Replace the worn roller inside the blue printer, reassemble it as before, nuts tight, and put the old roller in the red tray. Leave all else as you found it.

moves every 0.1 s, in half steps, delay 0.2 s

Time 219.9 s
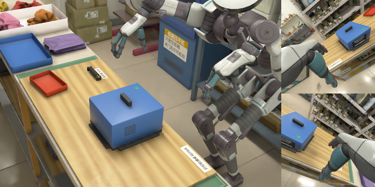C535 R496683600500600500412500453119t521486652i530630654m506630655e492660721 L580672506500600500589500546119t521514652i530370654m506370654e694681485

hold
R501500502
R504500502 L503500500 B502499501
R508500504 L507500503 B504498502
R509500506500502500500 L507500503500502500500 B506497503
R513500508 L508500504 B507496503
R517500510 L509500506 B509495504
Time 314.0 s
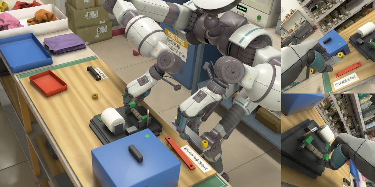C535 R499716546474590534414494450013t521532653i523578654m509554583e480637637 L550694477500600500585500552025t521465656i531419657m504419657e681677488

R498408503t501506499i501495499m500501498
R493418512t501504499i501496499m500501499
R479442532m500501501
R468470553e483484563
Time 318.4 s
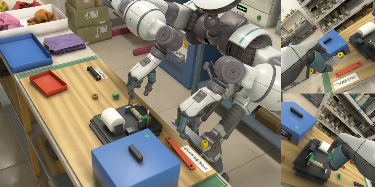C535 R508695531493600504412496452025t522527654i522590655m509554592e478635642 L550694477500600500585500552025t521465656i531419657m504419657e681677488

R505550491
R501530498
hold
hold
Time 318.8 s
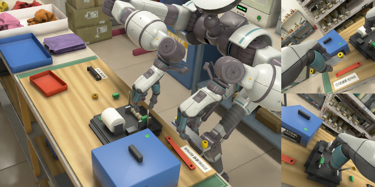C535 R512706524496600498412496452025t522527654i522590655m509554592e478642637 L550694477500600500585500552025t521465656i531419657m504419657e681678488

hold
R503518500
R503536500e500514490
R503546500e498516493
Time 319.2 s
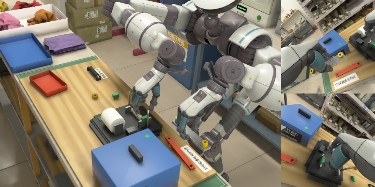C535 R512707524496600498412496452025t522527654i522590655m509554592e477643636 L550694477500600500585500552025t521465656i531419657m504419657e681678488

R500542500
R502526501
R500508500
hold
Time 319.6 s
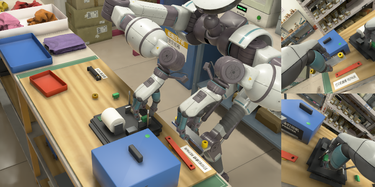C535 R513714524496600498412496452025t522527654i522590655m509554592e477647635 L550694477500600500585500552025t521465656i531419657m504419657e681678488

hold
Rt500502500i500498500
Rt500506500i500495500
Ri500495500
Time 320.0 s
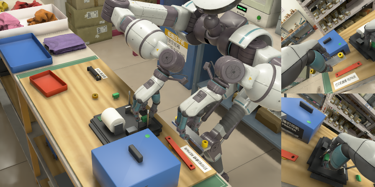C535 R513716524496600498412496452025t522527654i522590655m509554592e477647635 L550694477500600500585500552025t521465656i531419657m504419657e681678488

Rt499506500i500495500
Rt500500499i501495500
Ri501495500
Rt500505499i500497499
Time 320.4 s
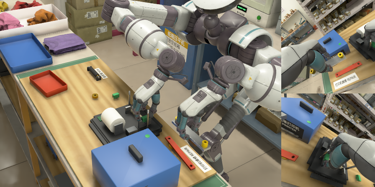C535 R513716524497600498412496452019t521530654i523584655m509554592e477647635 L550694477500600500585500552025t521465656i531419657m504419657e681678488

Rt500509499i500494499m500500498
Rm500500496
R500502500i501496499
Rt501509498i501496498m500500496
